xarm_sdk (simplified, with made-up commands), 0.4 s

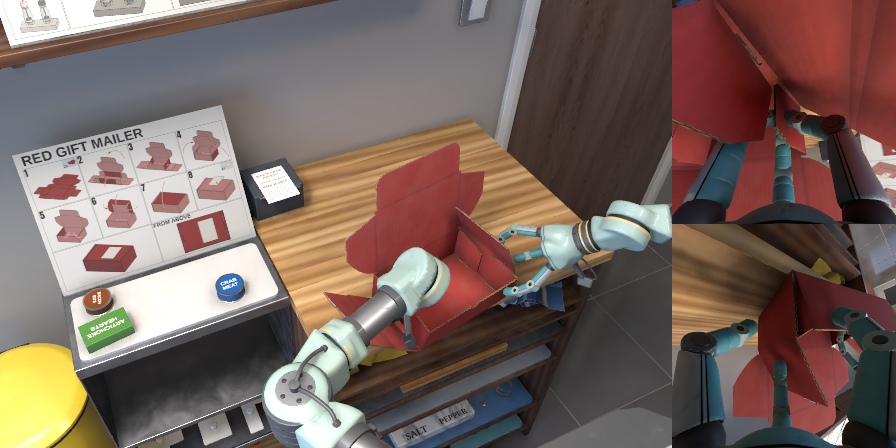R 574 -151 87, 54 50 -68, -23 86 45, 80, tips 0 -42 146, 58 32 147, -34 13 145. L 610 93 48, 51 -11 -86, -15 97 -21, 0, tips 0 8 144, 6 -4 145, -4 -4 146. Base. Camera -40 496 981, 66 -29 -69, -41 -91 -1
right.set_servo_cartesian([574.4, -150.8, 87.4, 146.2, 35.5, 173.4])
right.set_gripper_position(479)
right.move_thumb(0.0, -42.0, 146.5)
right.move_index(57.9, 31.9, 146.5)
right.move_middle(-33.5, 13.0, 145.4)
left.set_servo_cartesian([610.2, 93.2, 48.2, -166.4, 28.2, -164.8])
left.set_gripper_position(0)
left.move_thumb(0.0, 8.2, 144.2)
left.move_index(5.6, -4.0, 145.5)
left.move_middle(-3.6, -3.9, 146.3)
base.move(0.0, 0.0, 0.0)

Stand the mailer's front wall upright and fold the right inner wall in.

right.set_servo_cartesian([574.4, -120.8, 80.5, 144.0, 34.6, 172.9])
right.set_gripper_position(282)
right.move_thumb(0.0, -32.0, 143.6)
right.move_index(37.8, 21.8, 146.2)
right.move_middle(-17.6, 10.5, 142.3)
left.set_servo_cartesian([609.3, 92.7, 34.8, -166.7, 27.1, -165.1])
left.set_gripper_position(230)
left.move_thumb(0.0, -16.4, 127.5)
left.move_index(-26.4, 15.8, 113.0)
left.move_middle(30.1, 17.4, 111.5)
base.move(0.1, 0.0, 0.0)
